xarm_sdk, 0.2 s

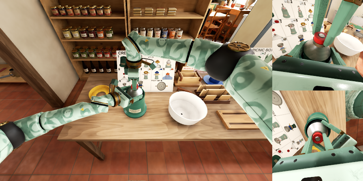R 545 8 216, 0 -1 -100, -100 6 -1, 34. L 543 10 166, 65 -69 -32, -73 -69 0, 85. Base. Head 0 46. Camera 153 0 580, 70 0 -72, 0 -100 0
right.set_servo_cartesian([544.8, 7.6, 216.0, -179.7, -0.5, -93.7])
right.set_gripper_position(262)
left.set_servo_cartesian([543.3, 9.7, 166.0, -180.0, -71.5, -46.8])
left.set_gripper_position(655)
base.move(0.0, 0.0, 0.0)
head.move(0.1, 45.9)

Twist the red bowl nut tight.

right.set_servo_cartesian([544.7, 7.9, 216.3, -179.7, -0.4, -94.7])
right.set_gripper_position(0)
left.set_servo_cartesian([543.2, 9.8, 166.3, -179.7, -71.4, -46.5])
left.set_gripper_position(583)
base.move(0.1, 0.0, 0.0)
